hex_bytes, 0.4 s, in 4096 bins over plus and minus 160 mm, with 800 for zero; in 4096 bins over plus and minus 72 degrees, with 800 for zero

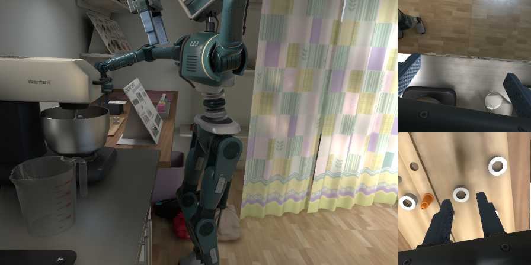R -519 353 1576, 0 100 0, 100 0 5, 32. L -103 -5 769, 32 95 -3, -8 0 -100, 110. Base. Camera 1321, 1 30 96, 100 -5 0

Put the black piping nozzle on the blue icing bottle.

40E5FE8CC800800800B4A800800800800800800000800800800
